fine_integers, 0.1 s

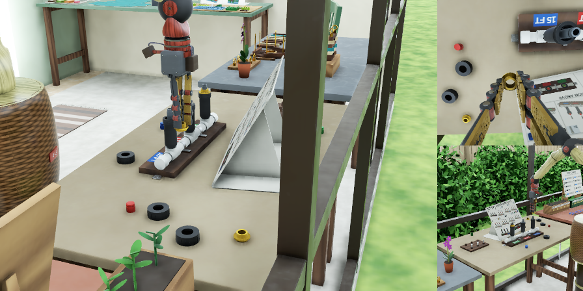R 590 -102 190, 1 -1 -100, 27 96 0, 23. Base. Camera 797 -1336 633, -8 92 -38, 100 9 -1
58981,-10167,18971,4252,31063,-89,2252,0,0,0

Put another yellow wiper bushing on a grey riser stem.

57113,-5292,20615,4256,31148,39,1304,0,-3,0
